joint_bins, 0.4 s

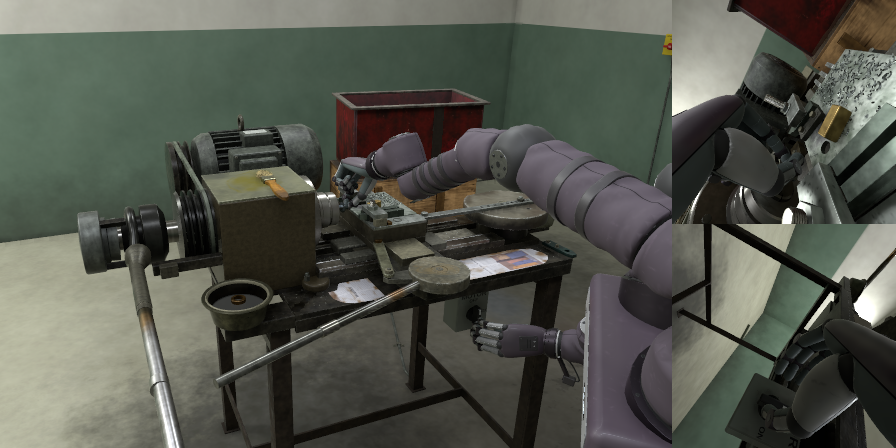R joints 109 86 28 127 -76 -57 -139, 365 -423 681, 69 -69 -21, 71 71 0, 40, tips 15 15 139, 21 69 141, 4 69 140, -12 70 136, -27 73 121. L joints -46 88 -10 45 -85 16 63, 724 -396 962, 49 2 -87, -59 74 -32, 0, tips 27 -43 136, 16 -39 137, 7 -36 73, -9 -34 63, -22 -33 57. Torso joints 573. Camera 247 808 1439, 36 -86 -38, -92 -39 0

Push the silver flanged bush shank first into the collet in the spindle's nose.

128 128 128 128 128 128 127 89 128 128 128 128 128 128 128 128 128 128 128 128 128 128 128 132 126 126 130 127 124 128 0 128 128 128 127 127 128 128 128 128 128 128 128 128 128 128 128
